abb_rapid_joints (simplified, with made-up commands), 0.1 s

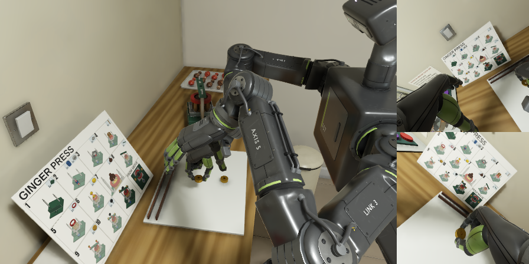R joints 98 17 -112 110 52 -75 105, 469 -6 92, 0 1 -100, 100 -3 0, 11, tips 15 28 124, 15 65 125, 6 45 63, -10 42 56, -22 42 51. L joints 89 51 -58 121 71 -102 62, 449 197 307, 0 0 -100, -100 0 0, 96, tips 15 12 123, 21 -106 124, 4 -106 125, -13 -107 122, -28 -104 102. Torso joints 439. Base. Camera 385 726 736, 9 -84 -54, -99 -11 -1
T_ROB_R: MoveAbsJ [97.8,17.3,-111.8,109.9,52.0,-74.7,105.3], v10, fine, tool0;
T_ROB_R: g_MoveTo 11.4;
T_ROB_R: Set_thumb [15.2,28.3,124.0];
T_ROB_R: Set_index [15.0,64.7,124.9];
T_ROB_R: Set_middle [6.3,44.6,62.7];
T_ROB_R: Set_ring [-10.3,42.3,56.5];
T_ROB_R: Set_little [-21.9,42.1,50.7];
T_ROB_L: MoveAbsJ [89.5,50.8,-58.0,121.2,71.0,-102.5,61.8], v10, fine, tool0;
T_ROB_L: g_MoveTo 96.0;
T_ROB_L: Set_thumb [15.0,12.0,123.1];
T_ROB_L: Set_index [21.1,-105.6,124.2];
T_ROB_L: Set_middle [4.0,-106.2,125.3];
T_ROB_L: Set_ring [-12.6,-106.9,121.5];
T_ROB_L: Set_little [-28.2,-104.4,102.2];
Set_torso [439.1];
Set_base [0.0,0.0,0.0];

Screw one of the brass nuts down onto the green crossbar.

T_ROB_R: MoveAbsJ [102.4,27.8,-113.3,115.6,53.4,-70.6,99.3], v500, fine, tool0;
T_ROB_R: g_MoveTo 0.0;
T_ROB_R: Set_thumb [17.2,48.0,117.8];
T_ROB_R: Set_index [18.3,45.3,117.9];
T_ROB_R: Set_middle [6.3,44.7,62.6];
T_ROB_R: Set_ring [-10.5,42.5,56.4];
T_ROB_R: Set_little [-21.5,42.2,50.5];
T_ROB_L: MoveAbsJ [89.5,50.9,-57.9,121.1,71.0,-102.5,61.7], v10, fine, tool0;
